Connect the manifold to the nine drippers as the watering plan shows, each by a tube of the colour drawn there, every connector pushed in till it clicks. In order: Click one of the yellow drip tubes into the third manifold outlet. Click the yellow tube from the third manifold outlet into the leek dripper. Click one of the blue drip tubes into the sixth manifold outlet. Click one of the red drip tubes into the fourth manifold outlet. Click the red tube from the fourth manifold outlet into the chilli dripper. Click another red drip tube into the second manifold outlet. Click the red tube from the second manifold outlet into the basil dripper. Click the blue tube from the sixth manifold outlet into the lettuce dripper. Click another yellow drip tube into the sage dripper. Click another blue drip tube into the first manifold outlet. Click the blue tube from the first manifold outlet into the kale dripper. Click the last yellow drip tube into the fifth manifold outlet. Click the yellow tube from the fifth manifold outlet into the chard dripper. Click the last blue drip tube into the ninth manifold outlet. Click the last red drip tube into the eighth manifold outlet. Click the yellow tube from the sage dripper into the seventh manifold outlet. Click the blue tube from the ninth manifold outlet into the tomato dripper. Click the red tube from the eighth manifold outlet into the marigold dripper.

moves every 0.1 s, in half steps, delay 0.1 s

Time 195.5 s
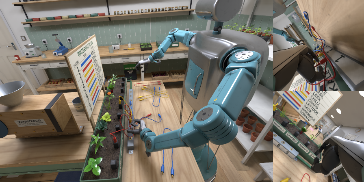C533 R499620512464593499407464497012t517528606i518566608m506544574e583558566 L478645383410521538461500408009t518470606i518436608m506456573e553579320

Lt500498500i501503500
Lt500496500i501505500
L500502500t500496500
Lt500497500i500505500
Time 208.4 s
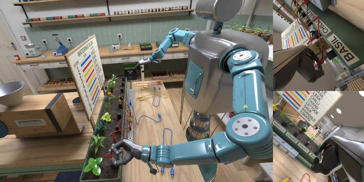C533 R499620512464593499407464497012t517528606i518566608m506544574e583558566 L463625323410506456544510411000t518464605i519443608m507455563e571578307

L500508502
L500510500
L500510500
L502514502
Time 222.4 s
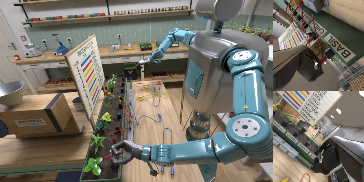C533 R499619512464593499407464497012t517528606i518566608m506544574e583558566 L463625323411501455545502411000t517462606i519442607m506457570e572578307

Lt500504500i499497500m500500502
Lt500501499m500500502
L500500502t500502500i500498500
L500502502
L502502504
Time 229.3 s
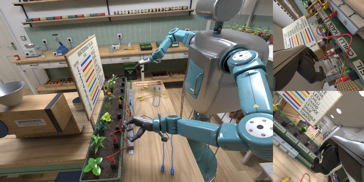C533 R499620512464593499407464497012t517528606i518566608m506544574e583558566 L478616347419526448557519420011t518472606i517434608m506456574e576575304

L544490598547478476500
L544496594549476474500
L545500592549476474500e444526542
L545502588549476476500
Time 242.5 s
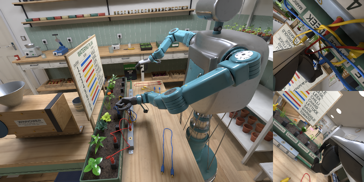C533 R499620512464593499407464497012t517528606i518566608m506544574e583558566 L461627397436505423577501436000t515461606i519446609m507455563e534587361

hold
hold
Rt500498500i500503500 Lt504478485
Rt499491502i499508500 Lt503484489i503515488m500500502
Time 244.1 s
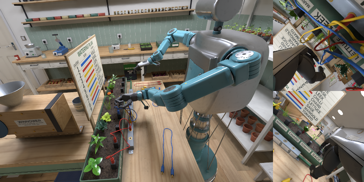C533 R497626510464593497407464491041t515508617i515585618m506544574e579559565 L462620400436505423577500436011t517472607i518435608m507457574e533582361

R513594486500460498500 L488414488526458499500
R510580492500472498500 L487428469534448501500
R506556496498486500500 L492440454538448503500
R502528498 L500452438540450508500
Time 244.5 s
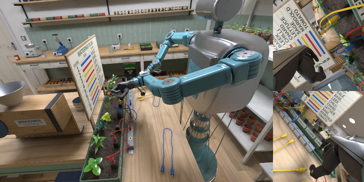C533 R499646507467594488412465467041t515508617i515585618m506544574e575565564 L461602397458520411591509459011t517472606i518434608m507457574e530576365

R500508498500498500500 L507462428542452512500
L517472421545456516500
L525482417547462520500e510500438
L537492411549472524500e518482405
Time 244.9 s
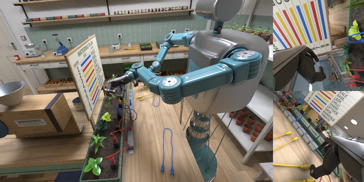C533 R500649507467593487413465465041t515508617i515585618m506544574e574567563 L464595383487547413597523497011t517472606i518434608m507457574e530575362

L549502410551484524500e531472379
L561512410551496522500e557492362
L569522415551506522500e585516359
L575534423549516518500e611522360
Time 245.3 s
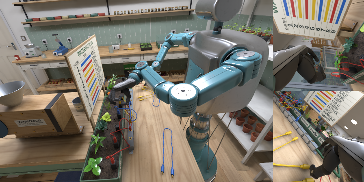C533 R499649507467593487413465465041t515508617i515585618m506544574e574567563 L474596365487574434591535521011t517472606i518434608m507457574e537572337

L579542429546524514500e637512365
L582550439544530510500e659492378
L582556451540534508500e668468398
L573560465534534503500
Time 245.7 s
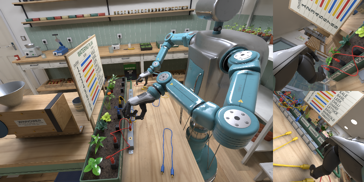C533 R499649507467593487413464465041t515508617i515585618m506544574e574567563 L490605351470589467591538519011t517472606i518434608m507457574e566574309

L559560476528532501500
L539552487522526499500
L522540495516518499500
L510524498508510498500
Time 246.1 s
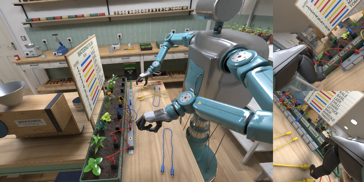C533 R500649507467593487413464465041t515508617i515585618m506544574e574567563 L502617346463593494593537506011t517472606i518434608m507457574e591565298

hold
hold
hold
R498518498
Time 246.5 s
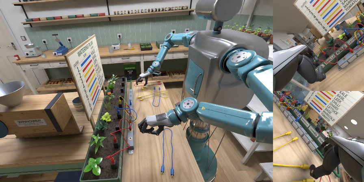C533 R500649507467593487413465465041t515508617i515585618m506544574e574567563 L504620346464593499593536503011t517472606i518434608m507457574e594564297

R496536498
R496538498
R498528500
R500518500
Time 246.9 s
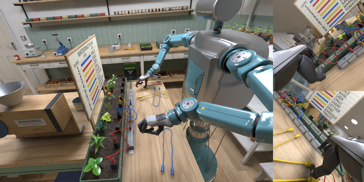C533 R499656507467594487413465465041t515508617i515585618m506544574e571571561 L503620346464593499593536503011t517472606i518434608m507457574e594564297

R500510500
R494506494
R491502486
R489500484
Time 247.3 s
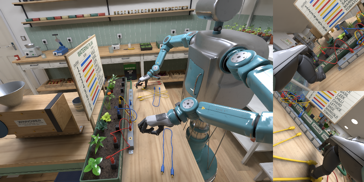C533 R498658506467593487413465465041t515508617i515585618m506544574e571572561 L504620346464593499593536503011t517472606i518434608m507457574e594564297

R489498484
R487500483
R489500486e480498491
R492500492
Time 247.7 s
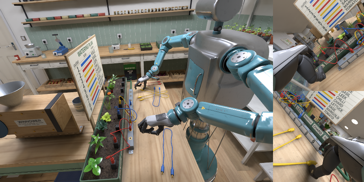C533 R496658502467594487413465465041t515508617i515585618m506544574e567573559 L504620346464593499593536503011t517472606i518434608m507457574e594564297

R498498498
R502486502
R504472504
R504460502
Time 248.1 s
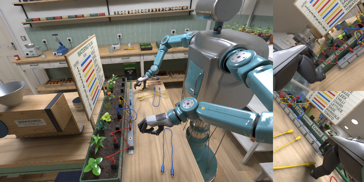C533 R495656502467593487413464465041t515508617i515585618m506544574e566572559 L504620346464593499593536503011t517472606i518434608m507457574e594564297

R502456502
R500472500
R500490500
hold
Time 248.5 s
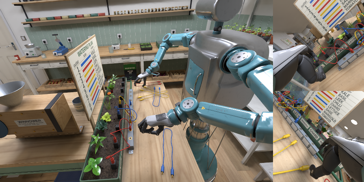C533 R496649502467594487413465465041t515508617i515585618m506544574e569568561 L504620346464593499593536503011t517472606i518434608m507457574e594564297

hold
R508490506t500502497i500497496
R515484515502498498500t501508490i501492490
R527490525510490494500t501512490i501489491
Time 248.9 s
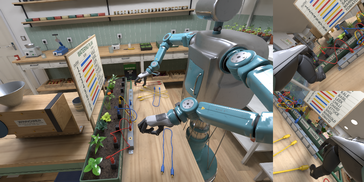C533 R497647503467594487413465465038t515510615i516583615m506544574e570567561 L503620346464593499593536503011t517472606i518434608m507457574e594564297

R535504531520478491500t501511493i501490494
R537516533529468485500t501508497i501491498
R535522529535462481500t501509499e494472500
R529526523533462483500i501495500e476470493
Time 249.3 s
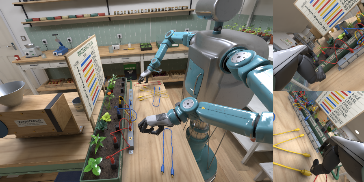C533 R504649510477597498419479445018t517523606i517570607m506544574e575562564 L504620346464593499593536503011t517472606i518434608m507457574e594564297

R523530519529466485500t500499500i500498499e466472489
R515532517522476489500t500504498i501489496m500500498e470486489
R510530510512486492500t500499500i500498500m500500501e478500491
R506518504506494496500t501502501m500500501 L500500500
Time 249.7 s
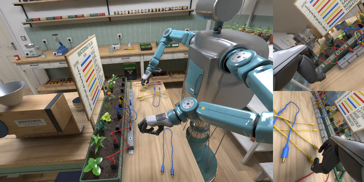C533 R509655514485598512432498427009t517528605i518562605m506543573e570557562 L503620346464593499593536503011t517472606i518434608m507457574e594564297

Rt501507498i501495499m500500499
R500500498t500501500i500501501m500501500
Rm500500501
R498502500m500500501
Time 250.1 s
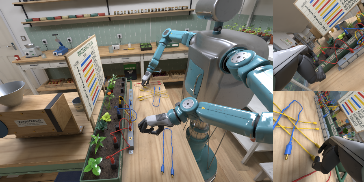C533 R509657515486598513433500426006t518531605i518562607m506544574e568558562 L503620346464593499593536503011t517472606i518434608m507457574e594564297

R498506502
R496514504
R496524504
R498532502e504530500
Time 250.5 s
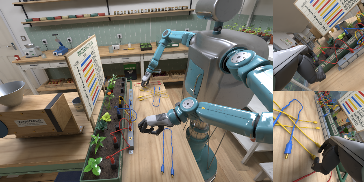C533 R509659515486598513433500426010t517529606i518564608m506544574e568559561 L503620346464593499593536503011t517472606i518434608m507457574e594564297

R500530500e506532500
R502522502
R500510502
Rt500502500i500497500
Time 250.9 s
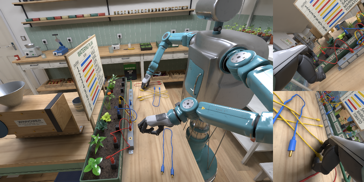C533 R509664515486598513433500426010t517529606i518564607m506544574e568565561 L503620346464593499593536503011t517472606i518434608m507457574e594564297

Rt500505500i500496500
R500502502i500496500
Ri500496500
Rt500502500i500496501
